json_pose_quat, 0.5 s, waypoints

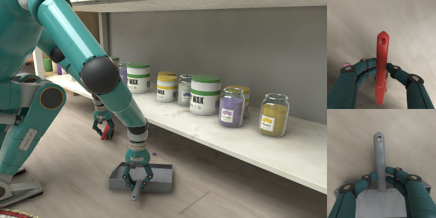R 351 -415 60, -5 -4 -100, -65 76 1, 16, tips 0 -18 145, 12 16 146, -12 16 147. L 502 41 72, 14 12 -98, -74 68 -2, 16, tips 0 17 145, 12 -17 146, -12 -17 147. Camera -159 -1048 628, 67 67 -32, 71 -71 2
{"right": {"position": [0.351, -0.415, 0.060], "rotation": [0.032, 0.348, -0.937, 0.008], "gripper": 0.016, "thumb": [0.000, -0.018, 0.145], "index": [0.012, 0.016, 0.146], "middle": [-0.012, 0.016, 0.147]}, "left": {"position": [0.502, 0.041, 0.072], "rotation": [0.087, -0.402, 0.911, 0.027], "gripper": 0.016, "thumb": [0.000, 0.017, 0.145], "index": [0.012, -0.017, 0.146], "middle": [-0.012, -0.017, 0.147]}}

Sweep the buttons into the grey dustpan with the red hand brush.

{"right": {"rotation": [0.032, 0.348, -0.937, 0.009], "gripper": 0.002, "thumb": [0.000, 0.000, 0.138], "index": [0.012, 0.002, 0.141], "middle": [-0.012, 0.003, 0.141]}, "left": {"position": [0.509, 0.026, 0.073], "rotation": [0.144, -0.159, 0.977, 0.013], "gripper": 0.002, "thumb": [0.000, 0.000, 0.137], "index": [0.012, -0.003, 0.141], "middle": [-0.012, -0.004, 0.141]}}
